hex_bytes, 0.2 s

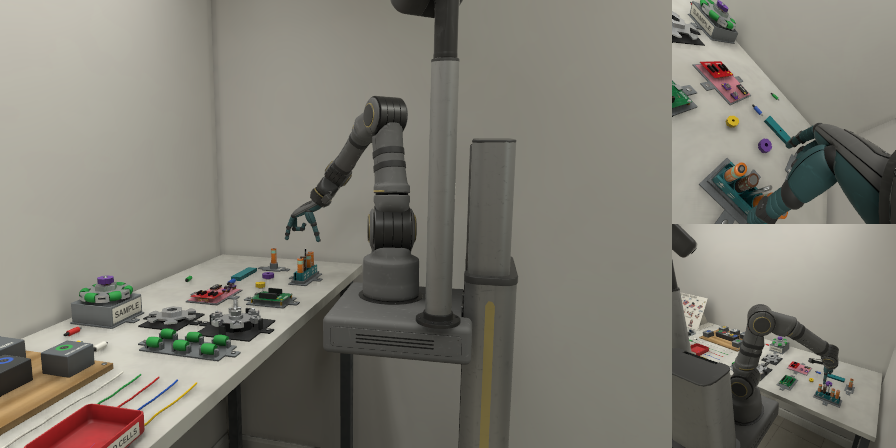R -99 305 1610, 0 100 0, -96 0 29, 58, tips 13 -9 104, 13 87 104, 6 36 62. Base. Camera 436, 0 16 99, 100 0 0

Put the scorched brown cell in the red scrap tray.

8007FF8AA80080080089B80188680580075C806800800800800800800
